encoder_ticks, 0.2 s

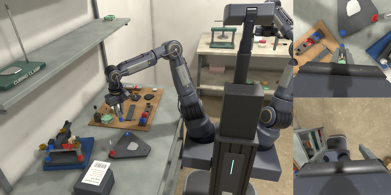R joints -24 19 7 56 -21 115 24, 418 -153 311, 0 0 -100, 0 -100 0, 110. L joints 6 8 -125 87 20 82 102, -98 555 133, 0 0 -100, -80 60 0, 19. Torso joints 355. Base. Camera -953 124 799, 81 26 -53, 27 -96 -7
1770,2262,2132,2680,1804,3358,2322,110,2119,2133,622,3039,2271,2982,3208,19,355,0,0,2048

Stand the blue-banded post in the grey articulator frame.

1770,2262,2132,2680,1804,3358,2322,110,2166,2153,605,3090,2299,2962,3319,10,355,0,0,2048
